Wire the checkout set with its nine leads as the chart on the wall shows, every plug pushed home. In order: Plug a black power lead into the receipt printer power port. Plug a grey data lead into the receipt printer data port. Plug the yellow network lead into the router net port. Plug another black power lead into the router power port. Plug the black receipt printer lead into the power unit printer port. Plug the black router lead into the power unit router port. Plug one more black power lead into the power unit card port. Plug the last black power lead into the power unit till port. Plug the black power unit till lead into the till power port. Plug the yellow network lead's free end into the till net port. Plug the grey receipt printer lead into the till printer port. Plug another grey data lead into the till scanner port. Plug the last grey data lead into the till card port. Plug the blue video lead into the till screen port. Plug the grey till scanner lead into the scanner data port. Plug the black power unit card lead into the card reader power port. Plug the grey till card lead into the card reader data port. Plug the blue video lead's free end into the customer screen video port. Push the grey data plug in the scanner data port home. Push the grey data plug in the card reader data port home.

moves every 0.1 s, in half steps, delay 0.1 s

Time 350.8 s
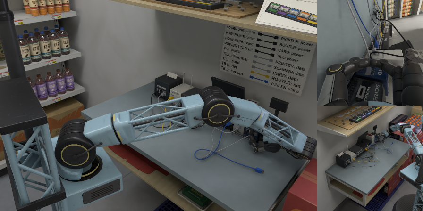C530 R619698532449533580499407538000t500486657i530604673m500508660r470594677e553622465

R503502504
R503500506
R503500504
R502500502
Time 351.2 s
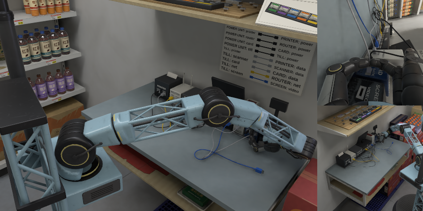C530 R619699533449533580499407538000t500486657i530604673m500508660r470594677e553622466

hold
hold
R502500502502502502500
R505498505503508506500
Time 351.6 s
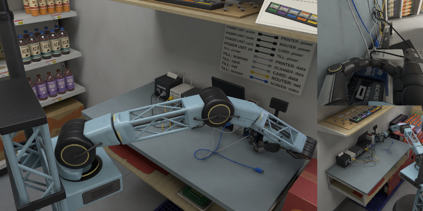C530 R619699533449533580499407538000t500486657i530604673m500508660r470594677e553623466

R506498509502514510500
R504498510501520504500
R503500508501526496500
R503498506500528490500i500504497
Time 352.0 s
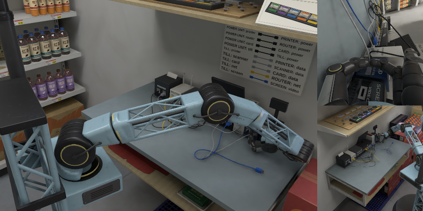C530 R619698534458530586507407536000t500486657i530603673m500508660r470594677e552618464

R507500503498524490500
R511498502497510496500
R516500499498494502500i500504497
R516502499501480508500t500508496i500505497
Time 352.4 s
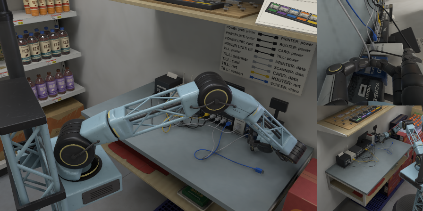C530 R619698534470532590507407536000t500486657i530601675m500508660r470594677e548607462

R516502501502476510500i500505497
R511504504
R505502507502502498500
R504500510501512494500
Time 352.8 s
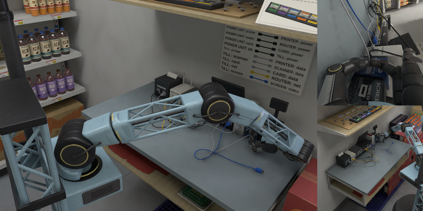C530 R620698533458530585507407537000t500486657i530600675m500508660r470594677e552617463

R503500508501512494500
R505502507500500500500
R509502505501488506500
R509502505
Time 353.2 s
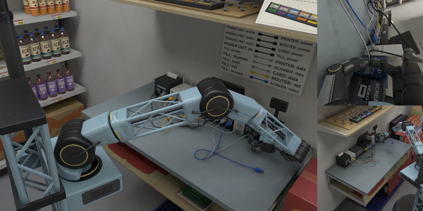C530 R620698534460531586507407536000t500486657i530601675m500508660r470594677e551615462

R509500505500496502500
Rt500506497
hold
hold
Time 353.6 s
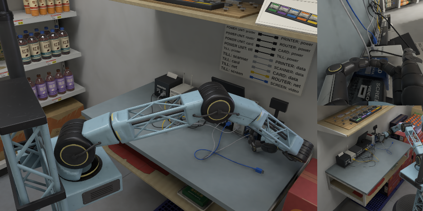C530 R620698534458530586507407536000t500486657i530601675m500507660r470594677e552616463

R507502507501496496500
R509504507500492486500
R509504507497490480500
R509502507497490478500
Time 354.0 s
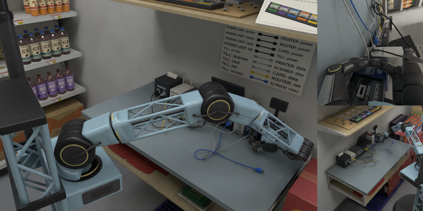C530 R620698533457533584500407537000t500485657i530601674m500507659r470594677e551617463

R511504506497488478500i500504497
R511504506496488476500i500504497
R509504507496488476500
R509502509496488476500t500505498i500505497
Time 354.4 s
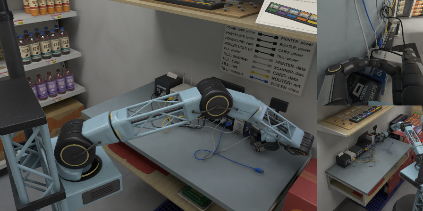C530 R619699533457544579480410539000t500485658i530600675m500506659r470594677e550613466

R511502508496488476500i500505497
R508502511496488474500
R506502511494486475500
R503504516494484473500i500504497
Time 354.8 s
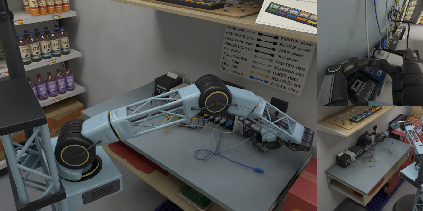C530 R621700531458550576467414538000t500484658i530602674m500506660r470595676e549611466

R501504518491484471500t500504498
R497506521491484471500
R499502520492488477500i500505497
R504500514498494490500i500505497
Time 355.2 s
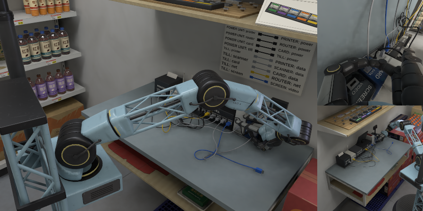C530 R620701532460558571450422537000t500482658i530601675m500505659r470594676e548607469

R506500511507496503500
R508500511512498510500
R508500511516498514500
R506500513516498512500
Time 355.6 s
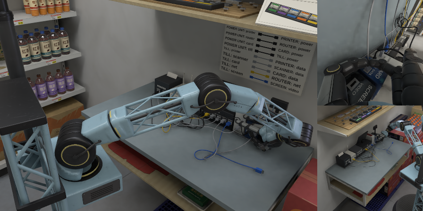C530 R621701532458553573453418533000t500482658i530603674m500505659r470594676e549610468

R506500513512498510500
R506498513507498505500
R504500514502496500500
R504500514499496494500
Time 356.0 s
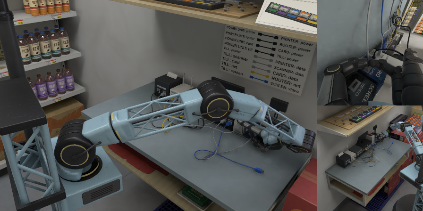C530 R621701532455546576458414528000t500483657i530603674m500505659r470594676e551616465

R504500514497498494500
hold
hold
R502500510497498494500t500504500i500523483m500507500r500523486
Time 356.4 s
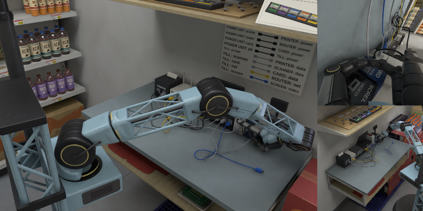C530 R621701532456549575456415530000t500483657i530603674m500505659r470594676e550614466

R499498506490500489500t500501501m500513501
R497496505481502485500t500496501m500518501r500520488
R494494503474504480500t500490502m500517501r500512492
R494494501472504478500t500489502i500503497m500508500r500509493
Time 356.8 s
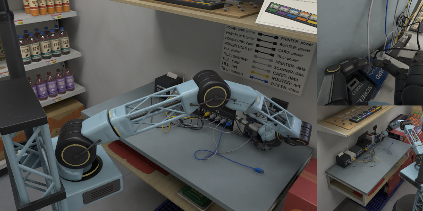C530 R620701532461559571450422538013t500482658i530623659m500519660r470618663e548607468

R495492497472506478500t500490501m500502500
R500488490474506480500t500496500m500498500
R500478486475504482500t500500499i500503497
R501468480479504485500t500502499e458444529
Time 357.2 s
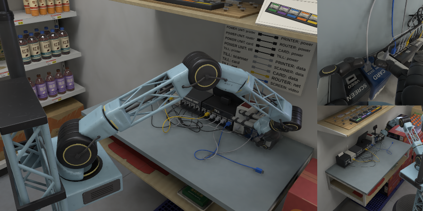C530 R620700531474576559442439554027t500473659i530622659m500523660r470624657e539592475

R501458471484506486500
R502456459487512492500t500502500
R500464449488522498500
R497484444484534501500
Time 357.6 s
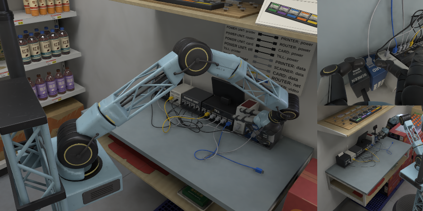C530 R620692523485584552442450565024t500475658i530622659m500522660r470625657e531580478

R493500442480544499500
R490510441478548500500
R490512439478550502500
R493512434480550501500e462472530
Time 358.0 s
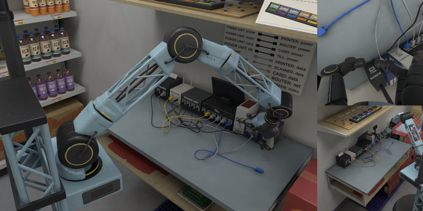C530 R619692511499591542468460586023t500476658i530622659m500522660r470625657e522570479

R495510434480548499500
R498510436478548500500
R498514439476548502500
R498514450476550502500
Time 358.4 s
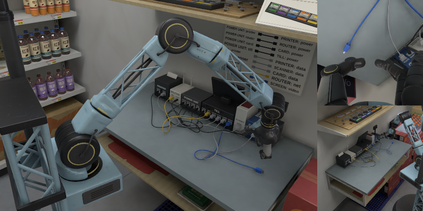C530 R619695496511596526502473596023t500476658i530622659m500522660r470625657e515565485

R497514458476550502500
R496510464476548502500e482524576
R497508470478548502500e483532582
R498510478478544502500
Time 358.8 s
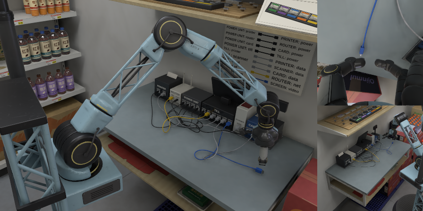C530 R618698485515599503542491590023t500476658i530622659m500522660r470625657e510569501

R499514482480538501500
R500524488486524500500
R499528494494512501500
R498520498
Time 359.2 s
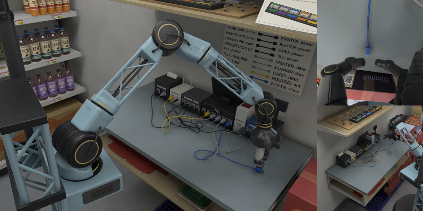C530 R618701482514599491559499581023t500476658i530622659m500522660r470625657e510575510

R500506500498500500500
hold
hold
R490506504
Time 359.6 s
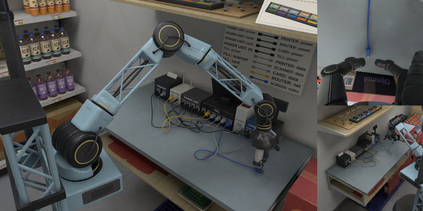C530 R618703482514599490559500581023t500476658i530622659m500522660r470625657e511576511

R479514509500502500500
R470520515500504500500
R468526515500504500500
R474532514500508498500
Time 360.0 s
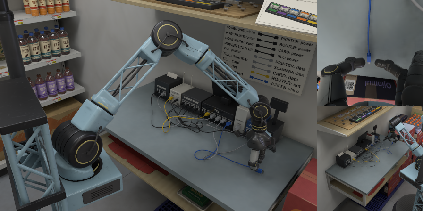C530 R613706484513599490561500579023t500476658i530622659m500522660r470625657e509576512

R483536509500512498500
R494530503500510500500e505522519
R502520498500506500500e508520513
R504508497500504500500i500502498e505510505
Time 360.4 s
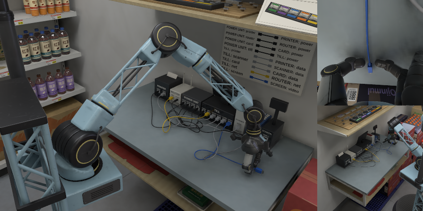C530 R610713486513598489566500575023t500476658i530623659m500522660r470625657e508579516

Ri500502498e503506504
Ri500502498
Ri500503497
Rt500501500i500502498m500498500
Rt500504500m500495500
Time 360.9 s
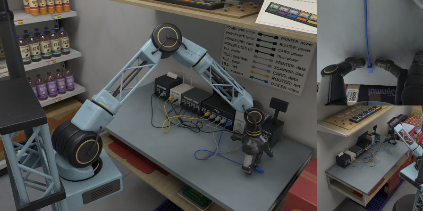C530 R610713485514598489567499574023t500476658i530623658m500522660r470625657e509579517

hold
Rt500504500i500501499m500495500
Rt500503500m500495500
Rt500503500m500495500
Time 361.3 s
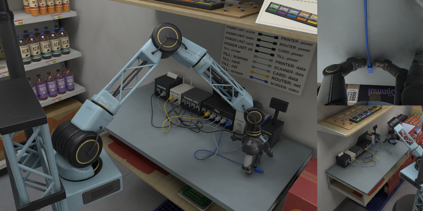C530 R610713485514598489567499574014t500480658i530623658m500517660r470625657e509579517

Rt500503500m500495500
Rt500504500m500495500
Rt500504500m500495500
Rt500504500m500495500
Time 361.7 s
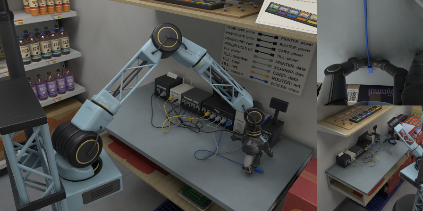C530 R610713485514598489567499574004t500483658i530623658m500511660r470625657e509579516

Rt500504500m500499500
Rt500501499m500496498
Rt500506497i500498501m500489494r500495504
Rt500509494i500494505m500483489r500493506
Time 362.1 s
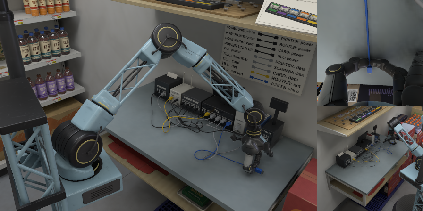C530 R610713485514598489567499574001t500485658i530623658m500510660r470625657e509579517

Rt500511493i500491508m500482488r500493506
R500500498t500511494i500490508r500492506
R499494496i500489509m500483489r500492506
R499484496i500490507r500492506
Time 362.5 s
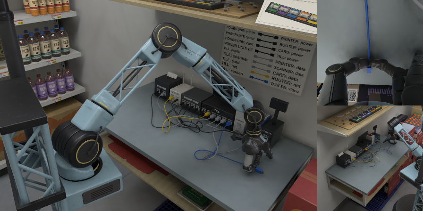C530 R611713486514599490567498574000t500486657i530620661m500507659r470615665e509579516

R500476498i500492506r500492505
R500472500t500509495i500492505m500485491r500492505
R498470500t500506497i500492505m500490494r500492505
R500470500t500504498i500492505m500492496r500492505
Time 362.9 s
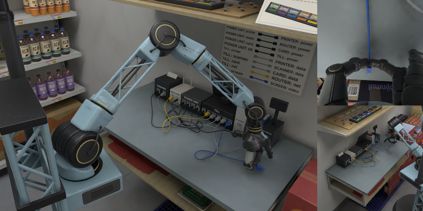C530 R610707485513598489567499574000t500486657i530608670m500508660r470605672e506576516

R500474500498500500500i500492504r500494503
R500486500r500497501
R500496500i500496502m500491495r500499500
Ri500495502r500497501
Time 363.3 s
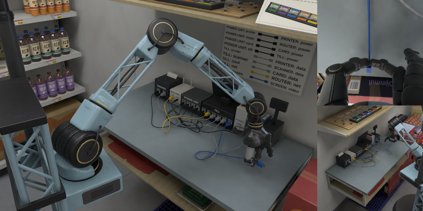C530 R610703485513598488567500574000t500486658i530600674m500508660r470599675e505575516

hold
R500496500
R502484502504496501500i500498501r500498501
R505472507510492500500
R510476513523484502500t500506497m500490495e513470445
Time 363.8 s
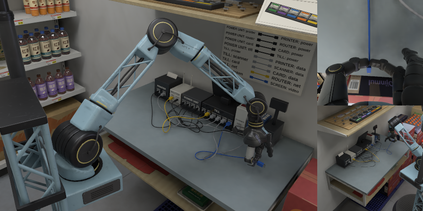C530 R611701486513599490566499576000t500486658i530595676m500508660r470596676e505572513

R513490520535476504500t500505497m500491495r500499500e531474426
R520496525541474506500t500506497m500489494
R521494531541472506500t500508496m500487493
R520486537544472507500t500509495m500485491
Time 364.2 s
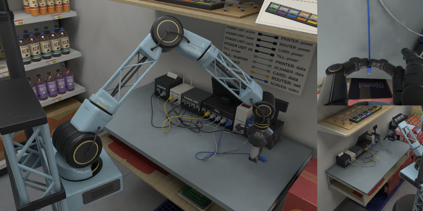C530 R614699491510598516552481583000t500486658i530595676m500508660r470594676e513569497

R521484541548470509500t500510494m500484490
R519484542550470508500t500511494m500482489
R517486544550470508500m500482488e562540429
R513490542550470506500e561550438
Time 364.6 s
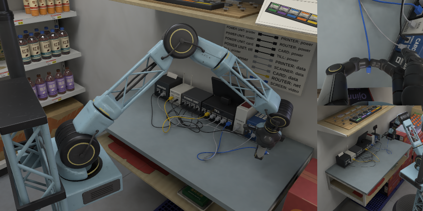C530 R618695500500590544537460583000t500486658i530595676m500507660r470594676e521571483

R511494541550470506500
R507496533550472506500
R502494528550472506500
R502494526552472508500
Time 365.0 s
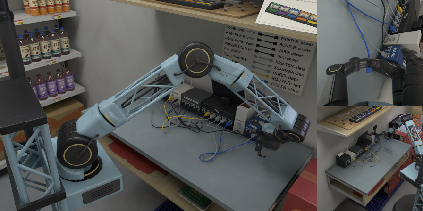C530 R620693509484570569522434572000t500486658i530595676m500507660r470594676e534582471

R504498524550472510500t500509495i500501499m500486491r500502499
R512510526544476511500t500507497i500505498m500490494r500505498
R517522532538480512500t500504498i500509496m500493496r500509496
R519528529528486510500t500503498i500512494m500494497r500512494
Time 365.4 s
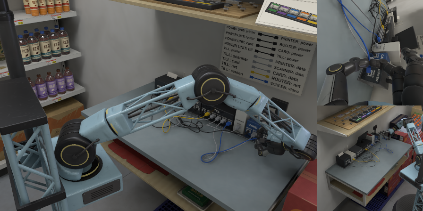C530 R621691515465543583514414550000t500486658i530596676m500507660r470596675e546602461

R518528523515494506500t500504498i500511493r500511494
R510516515i500508495m500493496r500508495
Rt500505497m500492495
Rt500506497m500491495
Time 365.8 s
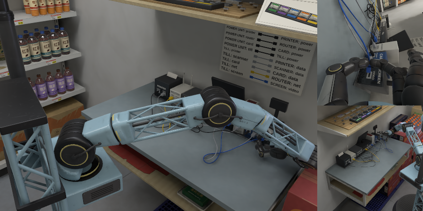C530 R624696520458531585515410540000t500485658i530609669m500508661r470609669e553619459

R500502500i500498502m500490494r500498501
Ri500493504m500491495r500493504
R502502502502498498500i500492505r500492505
R507502503503494495500r500492505
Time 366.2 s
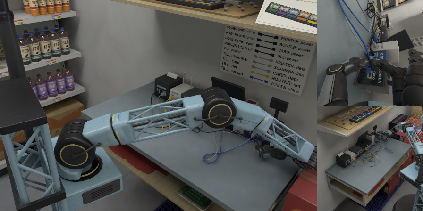C530 R624696520458530586515409539000t500486658i530609669m500508661r470608669e553619459

R511506504503492493500i500493503r500492504
R513506506503490491500
R511506508503490491500i500495502r500495502
R511504508503492493500i500496502r500497502
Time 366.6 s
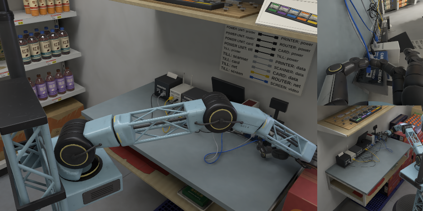C530 R626697521455531584509408538000t500486658i530599674m500508661r470598674e554625459

R507504507503494495500
R503502508
R501502508
hold
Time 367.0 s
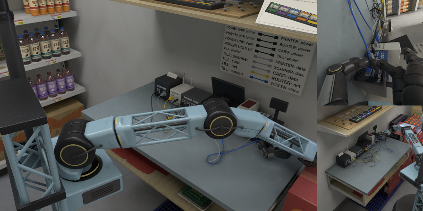C530 R628698523452531582503407537000t500486658i530595676m500508661r470595676e555631460

R503502504t500507496m500489494r500499500
R505502505t500508496m500488493
Rt500509495m500486492
Rt500510494m500484490
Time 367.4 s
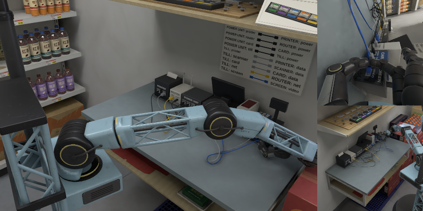C530 R628698523452531582503407537000t500486658i530595676m500507660r470594677e555632460

Rt500511493m500483489
Rt500512493m500482488
hold
R505500505
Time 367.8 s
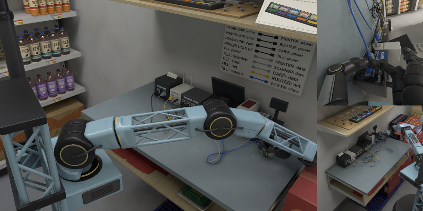C530 R628698523452531582503407537000t500486658i530595676m500507660r470594676e555632460

R508500509t500510495m500485491r500501499
R508500509499504504500t500507496i500503499m500488493r500504498
R508498509496512511500t500505497i500507497m500492496r500508496
R509496505494516515500t500503498i500511494m500494497r500511494
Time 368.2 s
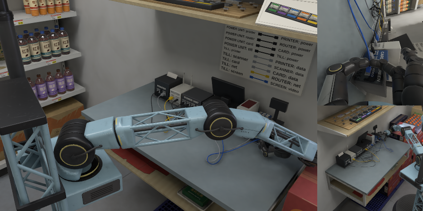C530 R629698523453531583505407537000t500486658i530596676m500507660r470595676e555632460

R509496505492516515500i500512493r500512493
R507500505493518507500t500504498i500511493r500511494
R503500508495522495500m500493496
R503500506494524489500t500506498
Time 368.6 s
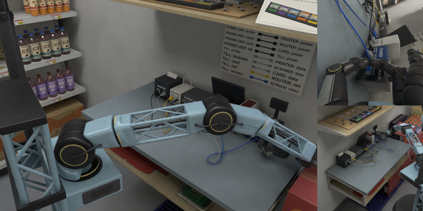C530 R629697524460530587518410540000t500485658i530609669m500507661r470609669e554624459

R505500505494524489500t500506497i500501500m500492495
R511500502i500499501m500491495r500498501
R514502502498500498500
R518504499501486506500t500508496i500497502m500490494r500497502
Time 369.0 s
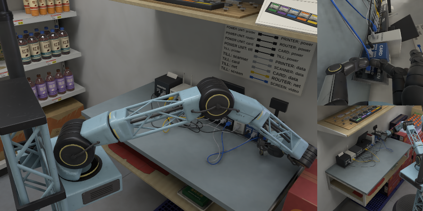C530 R629697524475535590519410540000t500485659i530612667m500507661r470611667e550611459

R518504499506478509500i500496502m500489493r500497502
R514506500505484505500
R509506505502498500500t500509495i500496502m500487492r500496502
R504502510499510496500
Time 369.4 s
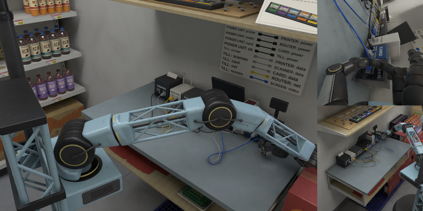C530 R630697523463531587519410540000t500485658i530607670m500507661r470608669e553621458

R504502510497514492500t500510495i500497502m500486491r500496502
R505502505497506496500t500510494i500496502m500485490r500497502
R509502505500492502500t500511494i500496503m500484490r500496502
R511504502503488504500i500496502m500484489r500496502
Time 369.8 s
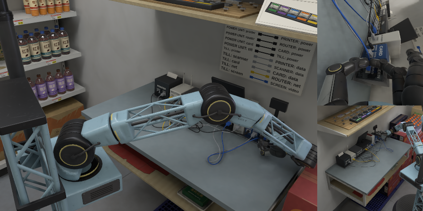C530 R629697524469533589519410540000t500485658i530604671m500507661r470604671e552616458

R509504505502494502500i500496502m500483489r500496502
Rt500512493i500496502m500482488r500497502
Ri500497502r500496502
Ri500496502r500496502
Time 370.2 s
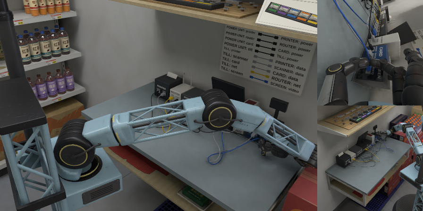C530 R630697524463532587519410540000t500485658i530600674m500507661r470600674e553621458

R509504507499496492500
R509504507497490484500
R509506507497486478500
R509508507496486476500
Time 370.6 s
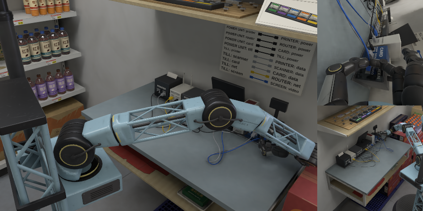C530 R629697524462534586513410542000t500485658i530596676m500507661r470596676e553621459

R509506507496486476500
R509506507498486476500
R509506509498486476500i500499500m500482488r500498501
R509506509496486474500
